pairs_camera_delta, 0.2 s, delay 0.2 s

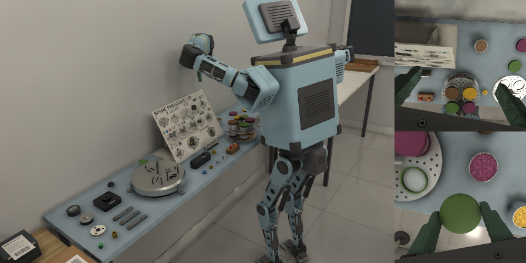R 676 -279 2320, 0 90 45, 21 -43 87, 57. L 62 -319 1954, 7 90 43, 75 -33 57, 110. Base. Camera 895, -7 -90 -43

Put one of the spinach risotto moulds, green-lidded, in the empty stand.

R: position x=-49 y=+6 z=-48 rotation rx=-1.4 ry=-13.4 rz=-6.3 grip=-10 | L: position x=+0 y=+1 z=+1 rotation rx=-0.1 ry=+0.0 rz=+0.0 | base forward=+0 left=+0 turn_left=+0.0
